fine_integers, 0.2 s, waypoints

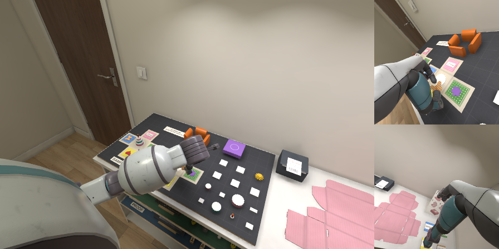R 631 -442 534, 0 0 -100, 100 0 0, 119, tips 21 -14 152, 30 130 154, 6 130 155. L 529 396 85, 0 0 -100, -32 -95 0, 13, tips 24 -34 134, 26 -79 136, 9 -56 79. Base. Head 39 37. Camera 141 55 723, 62 51 -60, 63 -77 0
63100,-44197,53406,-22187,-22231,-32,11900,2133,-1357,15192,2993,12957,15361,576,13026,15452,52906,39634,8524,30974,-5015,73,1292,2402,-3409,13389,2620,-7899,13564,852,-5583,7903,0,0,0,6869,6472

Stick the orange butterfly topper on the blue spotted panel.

63130,-44138,53424,-22188,-22233,-15,11900,2124,-1353,15192,2996,12954,15362,572,13022,15453,53229,44945,7824,31352,-2438,168,0,2424,-3881,13204,2687,-7324,13341,854,-5593,7905,8,-13,-1,6862,6472
